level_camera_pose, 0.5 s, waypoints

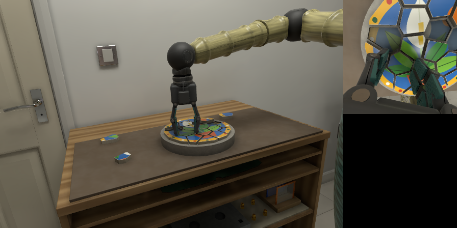R 29 271 703, 1 100 0, 100 -1 -3, 56. Base. Camera 343, -2 30 95, 100 7 0
R507568426501600500600499497056 B500500500

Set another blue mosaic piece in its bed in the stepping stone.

R464566436500600500590500456061
